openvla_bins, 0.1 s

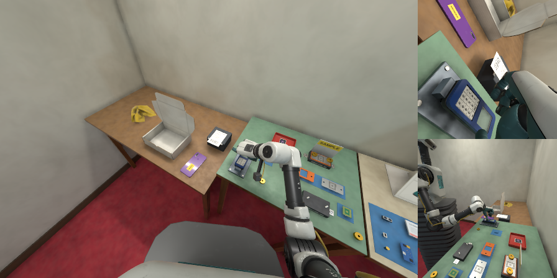R 178 84 695, 22 33 92, -85 -40 35, 33, tips 16 14 109, 15 80 110, 6 44 74, -10 40 66, -22 39 60. Base. Camera 629, 0 -66 -75

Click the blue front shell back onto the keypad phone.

128 129 128 128 128 128 44 129 133 127 129 123 127 128 128 128 128 128 128 128 128 128 128 128 128
